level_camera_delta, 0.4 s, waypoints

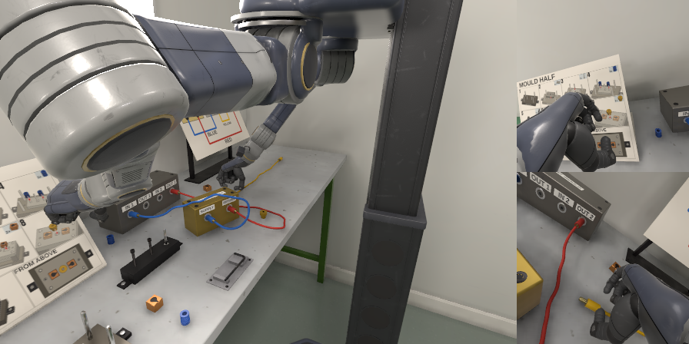R -102 441 964, -5 99 -9, -89 0 46, 16, tips 17 25 107, 17 69 108, 6 44 74, -10 40 66, -22 39 60. L -367 301 531, -26 87 42, 94 32 -8, 16, tips 18 -25 106, 17 -68 107, 6 -44 74, -10 -40 66, -21 -39 60. Base. Camera 1324, 0 36 93, 100 0 0

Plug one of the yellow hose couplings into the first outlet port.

R500511500500499500495t500505500i500495500m500500500r500500500l500500500 L500500500500500500499t500500500i500500500m500500500r500500500l500500500 B500500500
